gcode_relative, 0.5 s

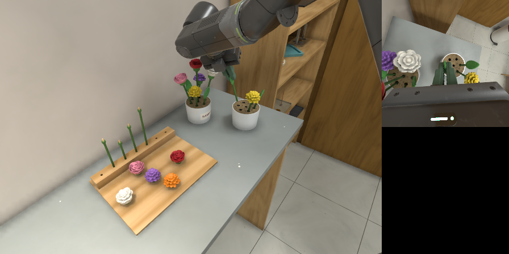R 714 102 187, 20 -47 -86, -59 -76 28, 5. Camera 73 385 541, 76 -16 -63, -26 -96 -6

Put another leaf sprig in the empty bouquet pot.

G91 G1 X-1.6 Y-2.2 Z-6.6 A0.0 B0.0 C0.0 S6.6
